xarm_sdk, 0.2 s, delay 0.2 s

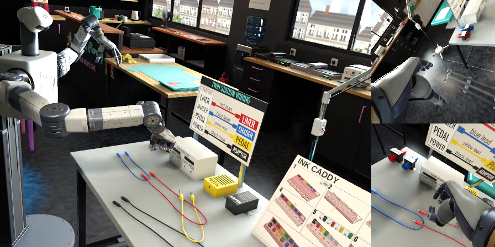R 675 -235 114, -22 14 -96, 75 66 -8, 10, tips 17 29 106, 17 65 107, 6 43 74, -10 40 66, -22 39 60. L 300 359 322, 0 0 -100, -100 0 0, 96, tips 15 12 123, 21 -106 124, 4 -106 125, -13 -107 122, -28 -104 102. Base. Camera 805 -1513 726, -2 94 -35, 99 6 11
right.set_servo_cartesian([674.9, -234.9, 114.0, -175.3, -14.6, 129.9])
right.set_gripper_position(90)
right.move_thumb(17.2, 29.1, 106.0)
right.move_index(17.5, 65.2, 107.4)
right.move_middle(6.4, 43.4, 74.3)
right.move_ring(-9.9, 40.1, 66.1)
right.move_little(-21.6, 39.4, 59.9)
left.set_servo_cartesian([300.0, 359.5, 322.0, -180.0, 0.0, -90.0])
left.set_gripper_position(850)
left.move_thumb(15.1, 12.0, 123.1)
left.move_index(21.1, -105.7, 124.2)
left.move_middle(4.0, -106.2, 125.3)
left.move_ring(-12.5, -106.9, 121.5)
left.move_little(-28.1, -104.4, 102.2)
base.move(0.0, 0.0, 0.0)

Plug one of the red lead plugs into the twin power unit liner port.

right.set_servo_cartesian([681.5, -263.3, 83.8, -179.9, -14.5, 133.0])
right.set_gripper_position(92)
right.move_thumb(17.2, 28.9, 106.1)
right.move_index(17.2, 65.3, 107.5)
right.move_middle(6.4, 43.4, 74.4)
right.move_little(-21.4, 39.5, 60.0)
left.set_servo_cartesian([299.9, 359.7, 322.0, -180.0, 0.0, -89.9])
